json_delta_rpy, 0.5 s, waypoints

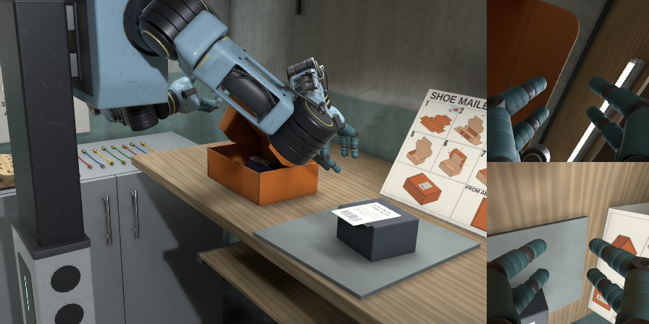R 525 -174 996, 41 -16 -90, 91 2 42, 43, tips 19 -29 131, 19 30 131, -19 29 131, -19 -30 131. L 346 86 1152, 97 9 22, -24 41 88, 43, tips 19 29 131, 19 -30 131, -19 -30 131, -19 29 131. Base. Camera -338 -1060 1376, 53 79 -31, 83 -55 1

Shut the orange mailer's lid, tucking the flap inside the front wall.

{"right": {"position": {"x": 48.9, "y": 96.4, "z": 7.8}, "rotation": {"roll": 22.1, "pitch": 9.5, "yaw": -43.2}, "index": {"index_x": 0.0, "index_y": -0.4, "index_z": -0.1}, "middle": {"middle_x": 0.0, "middle_y": 0.0, "middle_z": -0.1}, "ring": {"ring_x": 0.0, "ring_y": 0.3, "ring_z": -0.1}}, "left": {"position": {"x": 22.5, "y": -46.0, "z": 55.0}, "rotation": {"roll": 24.5, "pitch": -7.3, "yaw": -0.3}, "index": {"index_x": 0.0, "index_y": 0.0, "index_z": -0.1}, "middle": {"middle_x": 0.0, "middle_y": -0.1, "middle_z": -0.1}, "ring": {"ring_x": 0.0, "ring_y": 0.1, "ring_z": 0.0}}, "base": {"forward": -0.3, "left": 0.0, "turn_left": 0.0}}
